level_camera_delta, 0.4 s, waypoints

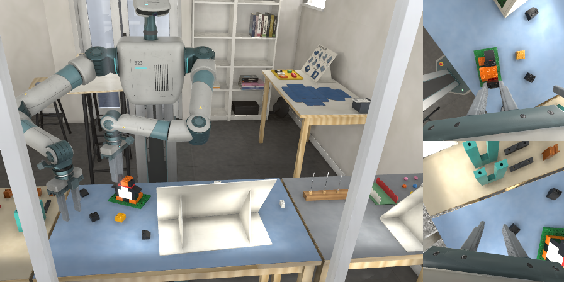R -498 849 1046, 1 100 0, 37 -1 93, 52. L -373 816 1251, 0 100 0, -31 0 -95, 31. Base. Camera 934, 1 45 89, 100 -3 0

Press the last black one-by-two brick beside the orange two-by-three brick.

R500500500500499501500 L508507496500500500469 B500500500
